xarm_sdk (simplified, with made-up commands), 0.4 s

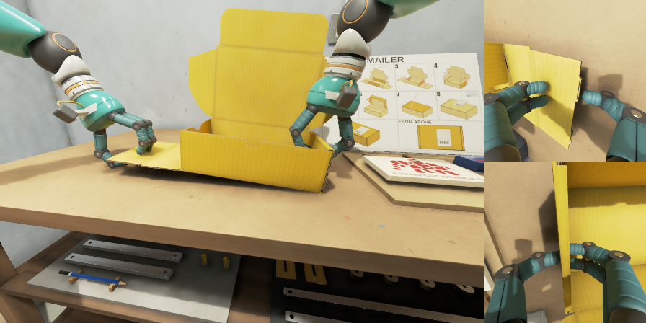R 566 -62 36, 0 20 -98, -3 98 20, 4, tips 0 -13 129, 12 8 131, -12 8 130. L 523 308 22, 3 -49 -87, -4 87 -50, 47, tips 0 32 129, 12 -31 130, -12 -32 131. Base. Head 10 20. Camera 188 16 155, 93 16 -34, 17 -99 0
right.set_servo_cartesian([566.1, -61.9, 36.5, 168.3, 0.1, -178.3])
right.set_gripper_position(26)
right.move_thumb(0.0, -13.1, 128.8)
right.move_index(11.5, 7.9, 130.6)
right.move_middle(-11.5, 8.0, 130.2)
left.set_servo_cartesian([523.1, 308.3, 21.6, -150.3, 0.1, -177.0])
left.set_gripper_position(316)
left.move_thumb(0.0, 32.4, 129.2)
left.move_index(11.5, -31.4, 130.4)
left.move_middle(-11.5, -31.8, 130.9)
base.move(0.0, 0.0, 0.0)
head.move(9.9, 20.0)

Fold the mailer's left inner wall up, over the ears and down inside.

right.set_servo_cartesian([566.4, -61.0, 33.8, 171.2, 0.2, -178.3])
right.set_gripper_position(0)
right.move_thumb(0.0, 5.6, 115.0)
right.move_index(11.5, -8.4, 120.1)
right.move_middle(-11.5, -7.9, 120.2)
left.set_servo_cartesian([525.5, 257.2, 41.6, -150.2, 0.1, -177.3])
left.set_gripper_position(322)
left.move_thumb(0.0, 32.7, 129.5)
left.move_index(11.5, -31.2, 131.0)
left.move_middle(-11.5, -31.6, 130.9)
base.move(0.0, 0.1, 0.0)
